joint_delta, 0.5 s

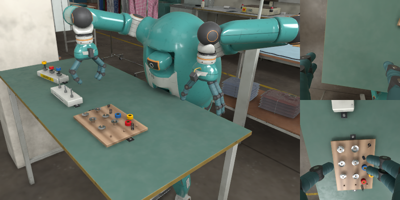R joints 117 44 -74 84 103 -96 -106, 516 -45 159, -3 0 -100, -99 13 3, 59, tips 0 -39 138, 12 37 139, -12 38 139. L joints 86 111 -56 128 -70 87 -48, 352 361 139, 0 0 -100, 0 -100 0, 126, tips 0 75 145, 12 -74 147, -12 -74 147. Torso joints 427. Camera 1068 763 531, -67 -60 -43, -67 74 2

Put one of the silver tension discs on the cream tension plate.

R484498493496485524599489t500502497i500495493m500495493 L500499500500500500501500
